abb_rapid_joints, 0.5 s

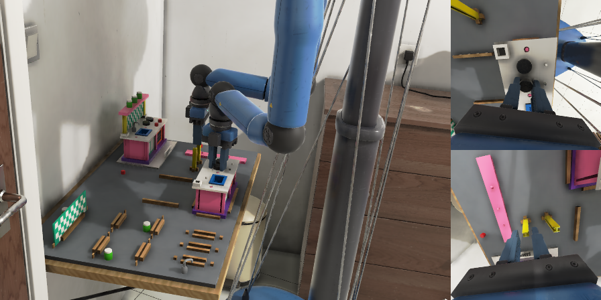R joints 3 -10 104 0 -94 -3, 373 -229 863, 0 0 -100, 0 100 0, 26. L joints -52 -8 104 0 -96 128, 267 -26 874, 0 0 -100, -97 25 0, 26. Torso joints 801. Base. Camera 36 1354 1536, 14 -91 -40, -98 -18 7
T_ROB_R: MoveAbsJ [2.6,-9.8,103.7,0.0,-94.0,-2.7], vmax, fine, tool0;
T_ROB_R: g_MoveTo 26.4;
T_ROB_L: MoveAbsJ [-52.3,-8.0,104.0,0.0,-96.0,127.6], vmax, fine, tool0;
T_ROB_L: g_MoveTo 25.8;
Set_torso [801.2];
Set_base [0.0,0.0,0.0];

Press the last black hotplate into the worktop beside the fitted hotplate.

T_ROB_R: MoveAbsJ [2.6,-8.7,92.2,0.0,-83.5,-2.6], vmax, fine, tool0;
T_ROB_L: MoveAbsJ [-52.3,-8.0,103.7,0.0,-95.8,127.5], vmax, fine, tool0;
T_ROB_L: g_MoveTo 40.8;
Set_base [-0.1,0.0,0.0];
